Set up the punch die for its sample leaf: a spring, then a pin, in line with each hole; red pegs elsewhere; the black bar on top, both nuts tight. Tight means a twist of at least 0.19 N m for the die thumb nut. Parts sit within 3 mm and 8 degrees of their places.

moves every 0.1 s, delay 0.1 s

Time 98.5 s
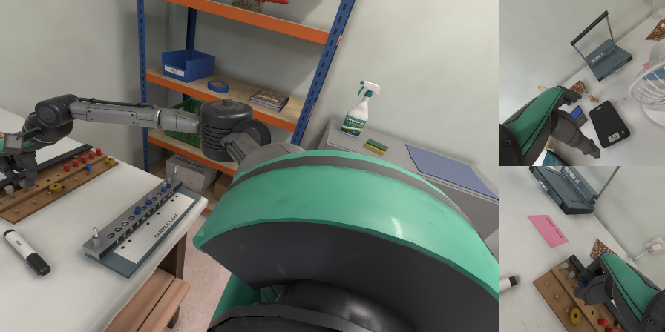C533 R391606354494600500400494498002t515533625i516557627m506543574r490540566l479539560e501547346 L382524203500600500595500468096t515512623i521394624m504394625r487393622l472396602e426533135 E428530

R500489499t501509497
R503477499m500500497r500500497l501500497
R516468499i501492497m500500497r500500497l501500497
R532466497
R546472496t501508498m500500497r500500497l500500498
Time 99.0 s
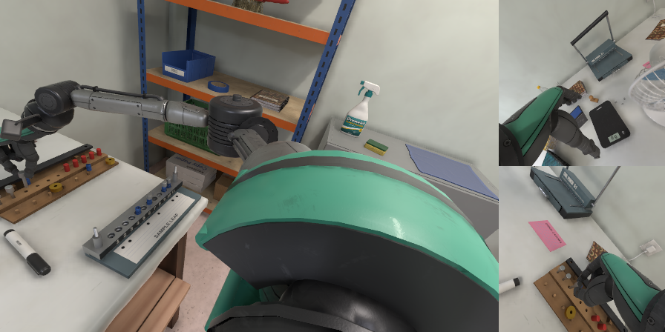C533 R397595353493600500400493498002t515534624i516557626m506544569r490540562l480539555e508544348 L383524203500600500595500468096t515512623i521394624m504394625r487393622l472396602e426533135 E428530

R554481494m500500497r500500497l500500498
R558490494
R559494494m500500497r500501498l500501498
R560497494
R560497493
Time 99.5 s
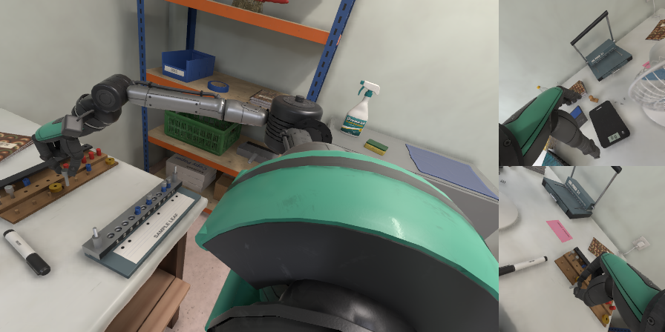C533 R425589350493600501400493498002t515533624i516557626m507544565r491541558l479540553e537540349 L382524203500600500595500468096t515512623i521394624m504394625r487393622l472396602e426533135 E428530

R560499493m500501499r499501499l500501499e557492486
R559499493e556495480
R556501494
R550502495r500501499l500501500
R535507496
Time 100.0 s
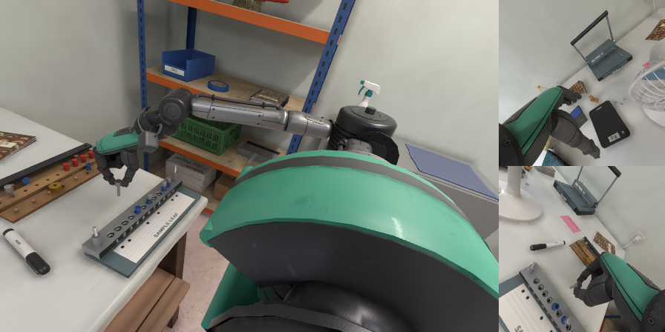C533 R453589347493600501400493498002t515533624i516557626m507545564r490542557l478541552e563536339 L383523203500600500595500468096t515512623i521394624m504394625r487393622l472396602e426533135 E428530

R519511498499500499500
R507511499
R502506500
R501502500
hold
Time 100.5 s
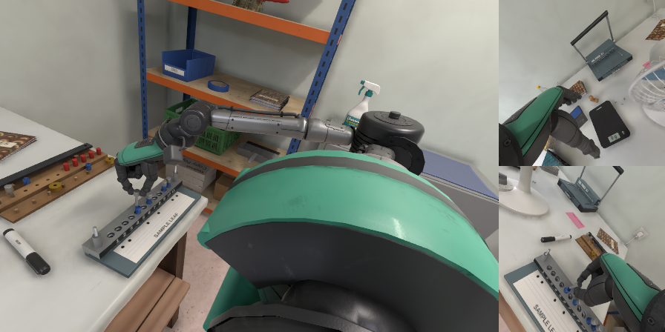C533 R458593347494600500400494498002t515533624i516557626m507545564r490542557l478542552e567535336 L383523203500600500595500468096t515512623i521394624m504394625r487393622l472396602e426533135 E428530

hold
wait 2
R499500500
R498500500
R498501500
hold
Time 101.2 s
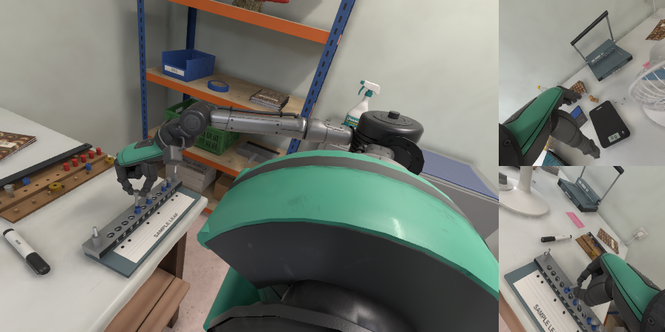C533 R457593347494600500400494498002t515533624i516557626m507545564r490542557l478542552e567535337 L383523203500600500595500468096t515512623i521394624m504394625r487393622l472396602e426533135 E428530

R500502500
R501504500
R501505500
R500505500
R500505500
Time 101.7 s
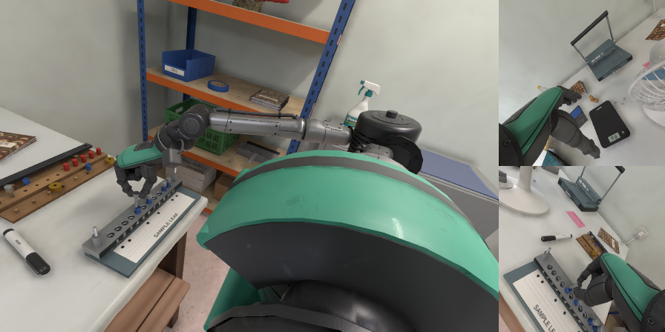C533 R457595347494600500400494498002t515533624i516556626m507545564r490542557l478542552e567535337 L383523203500600500595500468096t515512623i521394624m504394625r487393622l472396602e426533135 E428530

R500499500
hold
R500496500
hold
hold
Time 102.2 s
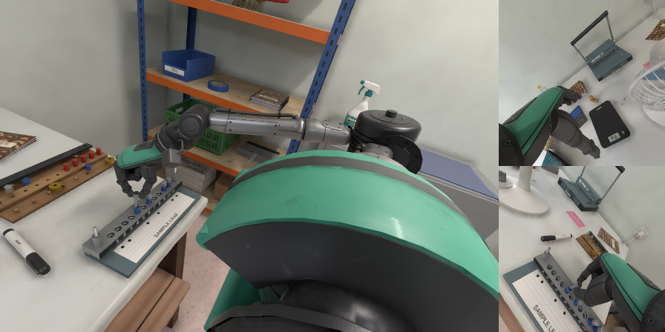C533 R457595347494600500400494498002t515533625i516556626m507545564r490542557l478542552e566535337 L383523203500600500595500468096t515512623i521394624m504394625r487393622l472396602e426533135 E428530

hold
R500495500
R500492500499500499500
R500493500
hold
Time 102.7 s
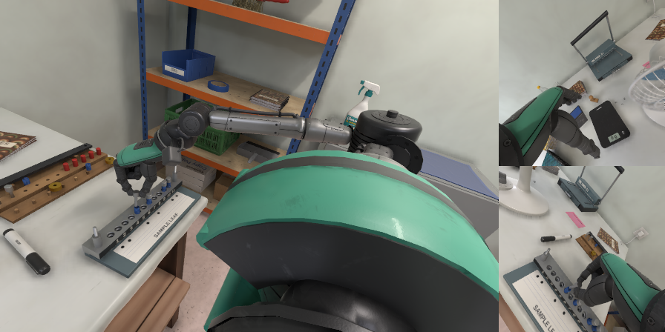C533 R457593347495600499400495498002t515533625i516556626m507545564r490542557l478542552e566535337 L383523203500600500595500468096t515512623i521394624m504394625r487393622l472396602e426533135 E428530

hold
hold
hold
R500500500
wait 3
R500502501
R500504501
R500505501
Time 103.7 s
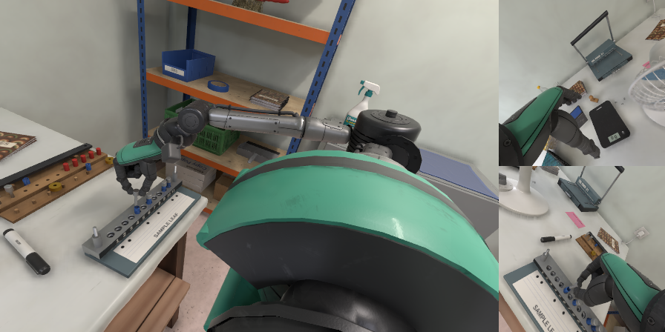C533 R457594347495600499400495498002t515533625i516556626m507545564r490542557l478542552e566535337 L383523203500600500595500468096t515512623i521394624m504394625r487393622l472396602e426533135 E428530

R500505500
R500505500
R500505500
R500505500
R500505500
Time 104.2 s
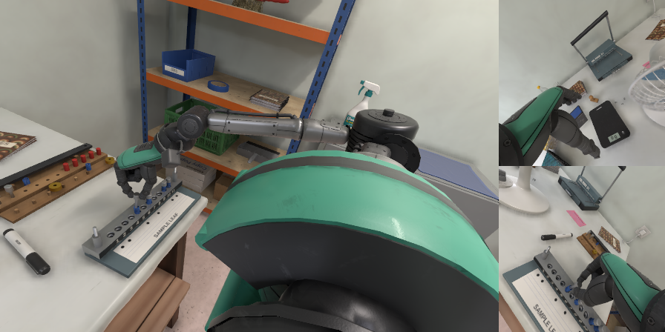C533 R457596347495600499400495498002t515533625i516556626m507545564r490542557l478542552e566535338 L383523203500600500595500468096t515512623i521394624m504394625r487393622l472396602e426533135 E428530

R501505500
R501505500t502509497i501493498r500501500
R501505499
R500505499
R500505500
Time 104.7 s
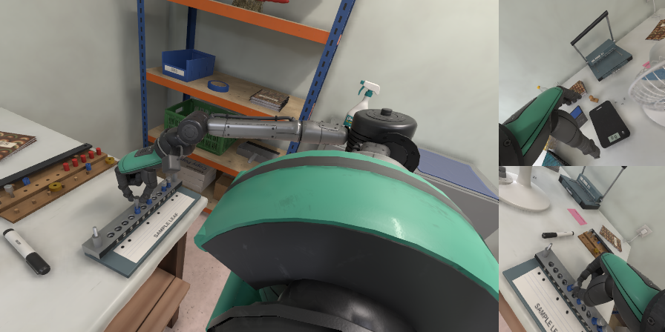C533 R457599347495600499400495498002t516534624i516557626m507545564r490543557l478542552e565535338 L383523203500600500595500468096t515512623i521394624m504394625r487393622l472396602e426533135 E428530

R500505500
R500505500
R500505500
R500505500
R501505500
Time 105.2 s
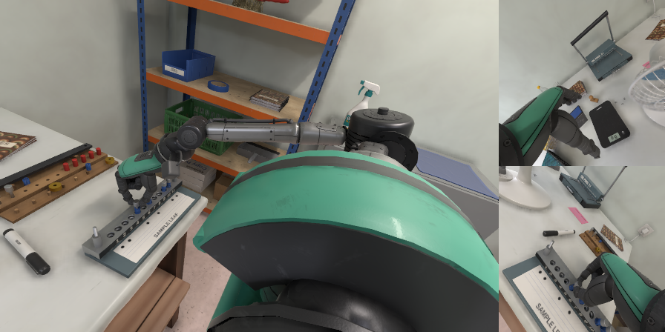C533 R457602347495600499400495498002t516534624i516558626m507545564r490543557l478542552e565535338 L383523203500600500595500468096t515512623i521394624m504394625r487393622l472396602e426533135 E428530

hold
R500501500
hold
hold
Rt500507498i502491497
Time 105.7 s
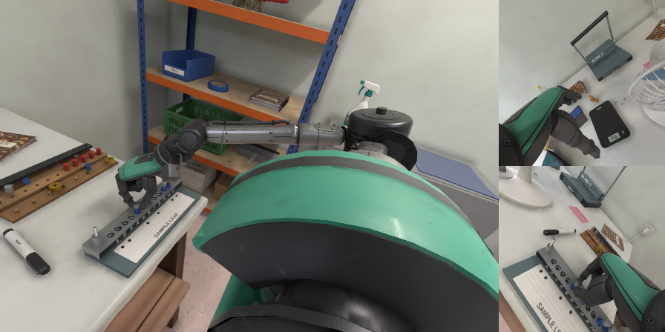C533 R457603347495600499400495498002t516534624i516558626m507545564r490543557l478542552e564535338 L383523203500600500595500468096t515512623i521394624m504394625r487393622l472396602e426533135 E428530

Rt500504499i501495498
R500499500500499500500t500501500i500499500
Rt500499500i499501500
R500499500500500500500t500499500i499502500
Rt501498500i500502500
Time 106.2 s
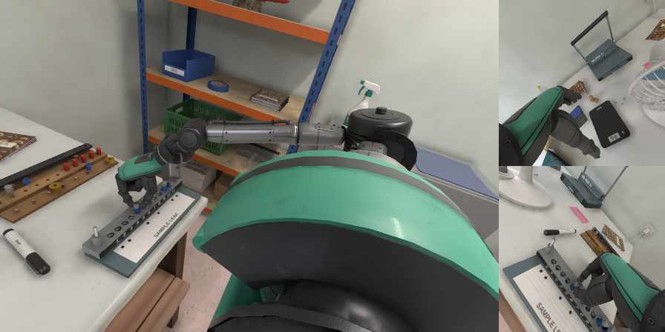C533 R457603347495600499400495497004t516533624i516559626m507545564r490543557l478542552e564535339 L383523203500600500595500468096t515512623i521394624m504394625r487393622l472396602e426533135 E428530

R500499500t501498500i500503500
R500497500t500493500i499509500m500499503r500498502l500499502
R500496500t499494500i499508499m500498504r500498504
R500492501500502500500t499497500i500505499m500500503r500497504l501497504
R498487502500506500500m500498504r500499506
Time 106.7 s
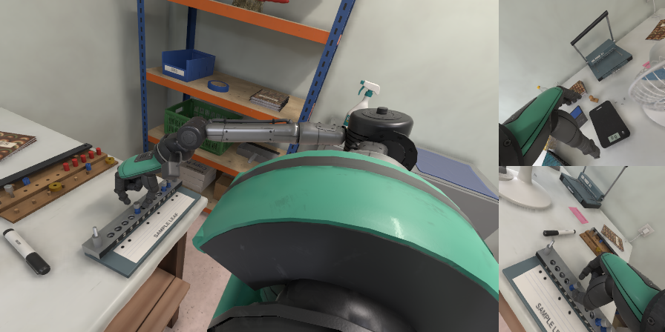C533 R457601347495600499400495498014t516526624i515568625m507543568r490540560l478540554e565535338 L383523203500600500595500468096t515512623i521394624m504394625r487393622l472396602e426533135 E428530

R494485505500511500500m500498504l500500502
R488487508500516500500m500499504l500500502
R484492512500519500500r500500502
R482496513501520500500l500500502
R482498514501520500500m500501502l501500502
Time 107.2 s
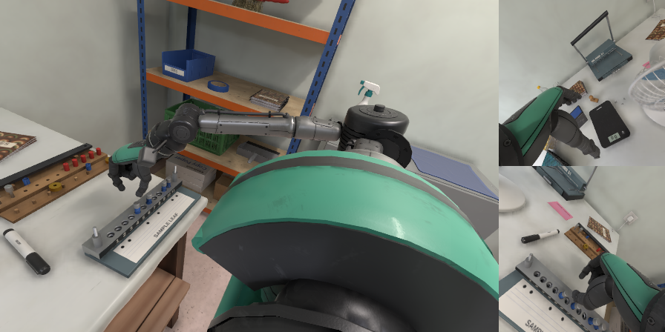C533 R451596352495600500403495524013t515527624i515568625m507542572r490540566l478539558e561535341 L383523203500600500595500468096t515512623i521394624m504394625r487393622l472396602e426533135 E428530

R482498513501520500500
R482498514501520500500
R481499514501520500500m499501501
R481500513501521500500
R482500513501521500500
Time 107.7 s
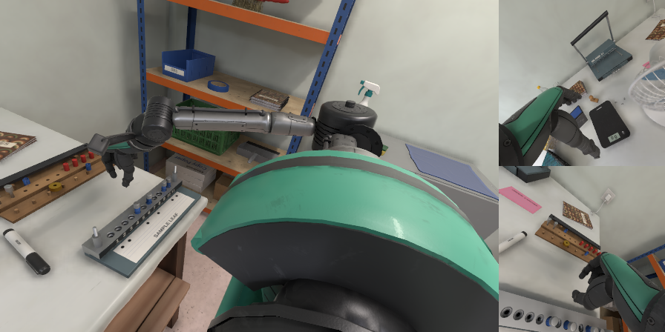C533 R442596359496600502417495556014t515527624i516568625m506543574r490540566l479539559e550537346 L383523203499600500595501468096t515512623i521394624m504394625r487393622l472396602e426533135 E428530

R482500513501520500500
R482500514501520500500
R482500514501520500500
R482500514501520500500
R482500513501520500500
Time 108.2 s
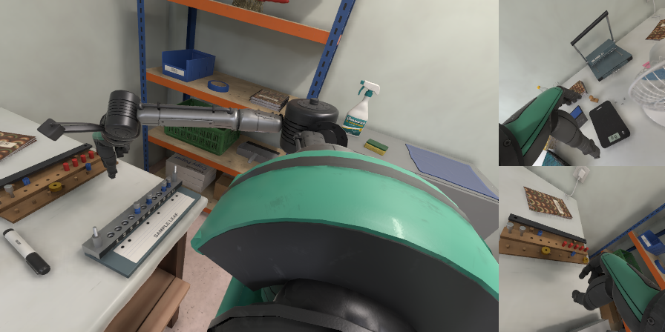C533 R433596366497600504442495581014t515527624i516568625m506544574r490540566l479539559e535541350 L383523203499600500595501468096t515512623i521394624m504394625r487393622l472396602e426533135 E428530

R482501513501520500500e467502503
R482501513501520500500e465502501
R481500514501520500500
R482502513500520500500
R482503513501520500500
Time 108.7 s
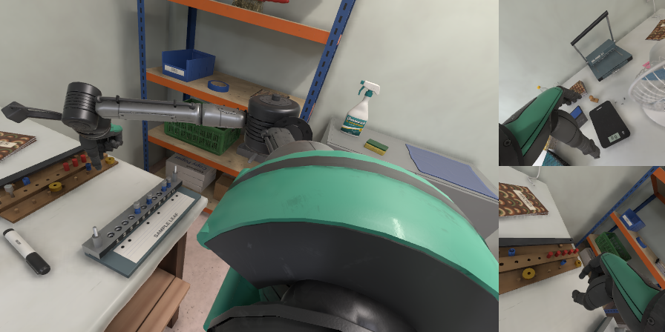C533 R424596373498600505473495596014t515527624i516568625m506544574r490540566l479539559e517543350 L383523203499600500595501468096t515512623i521394624m504394625r487393622l472396602e426533135 E428530

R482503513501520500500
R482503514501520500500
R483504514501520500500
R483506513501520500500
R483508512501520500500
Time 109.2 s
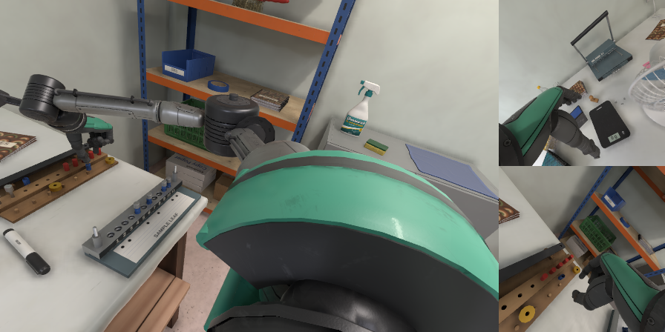C533 R415599379501600505508495600014t515527624i516568625m506544574r490540566l479539559e499546345 L383523203499600500595501468096t515512623i521394624m504394625r487393622l472396602e426533135 E428530

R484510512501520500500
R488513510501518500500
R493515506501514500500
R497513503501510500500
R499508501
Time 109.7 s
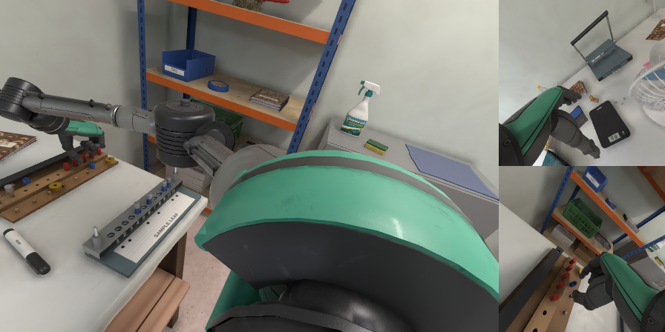C533 R410605383503600505535494594014t515527624i516568625m506544574r490540566l479539559e483549336 L383523203500600500595500468096t515512623i521394624m504394625r487393622l472396602e426533135 E428530

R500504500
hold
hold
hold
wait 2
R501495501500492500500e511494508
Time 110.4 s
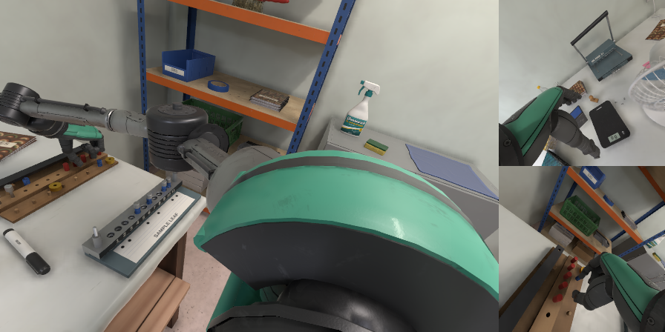C533 R409607383503600505536494593014t515527624i516568625m506544574r490540566l479539559e482550336 L383523203500600500595500468096t515512623i521394624m504394625r487393622l472396602e426533135 E428530

R502492503500484500500
R505491505500480500500
R506493506500479500500
R506495508499479500500
R507498509499479500500
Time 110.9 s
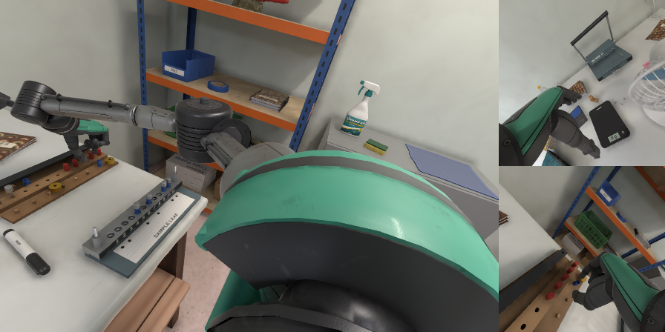C533 R411603386501600506505494600014t515527624i516568625m506544574r490540566l479539559e494547343 L383523203500600500595500468096t515512623i521394624m504394625r487393622l472396602e426533135 E428530

R507500509499480500500
R507502509500480500500
R505506506500483501500
R504509504500487501500
R501508501499493500500
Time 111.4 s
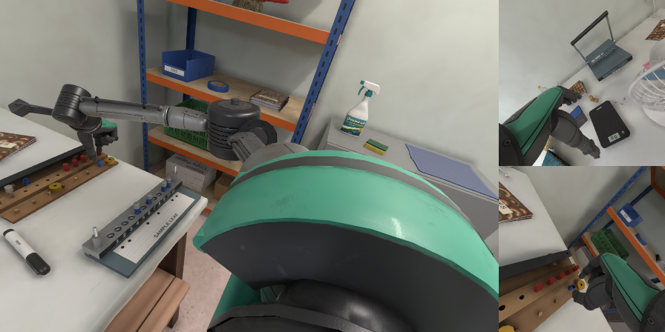C533 R414605390498600506474493596014t515527624i516568625m506544574r490540566l479539559e505547347 L383523203500600500595500468096t515512623i521394624m504394625r487393622l472396602e426533135 E428530

R500505501
hold
hold
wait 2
R500506499t500502500i500498500
R500511499t500505500i500496500
